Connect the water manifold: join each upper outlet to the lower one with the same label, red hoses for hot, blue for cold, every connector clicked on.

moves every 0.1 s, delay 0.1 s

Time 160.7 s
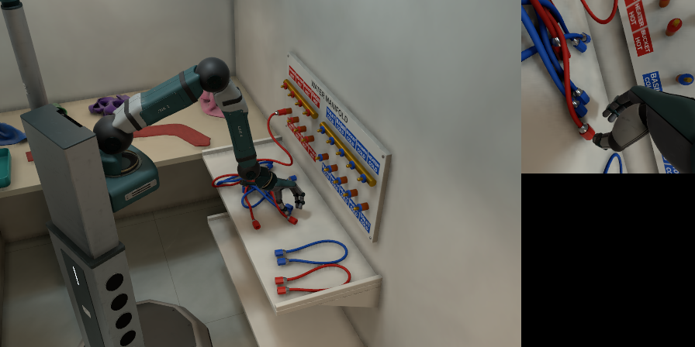C536 R530801612534589469576494565035t515522625i521571625m505571625e468669602

R500500500500500500500
hold
R500502499t500501500
R497513497499499500500t500507499i500497500m500498500
R495524496498499499500t500502500i500498500
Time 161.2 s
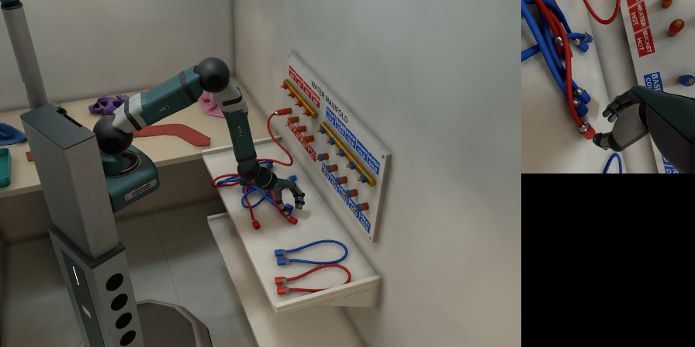C536 R529801612534589469576494565034t515522624i521571625m505571625e469669602

R496525497t500508498i500496499m500497499
R499518499t500499500i500500501m499500500
R500508500i500501500
Rm500501500
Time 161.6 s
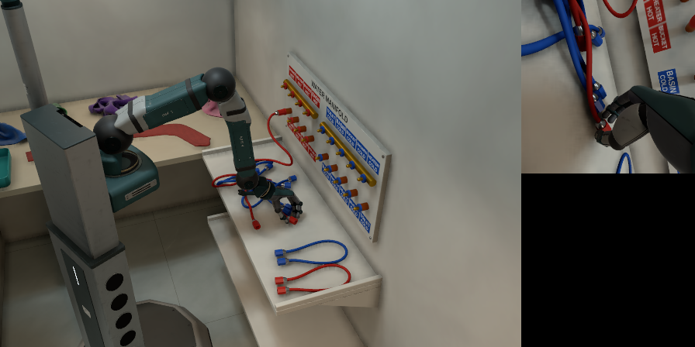C536 R528810611535588468575495566027t515527624i521569625m504569625e472677603

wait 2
Rt500506500i500492500m500493500
Rt500512500i500489500m500487500
Ri500489500
Rt500511500i500493500m500489499
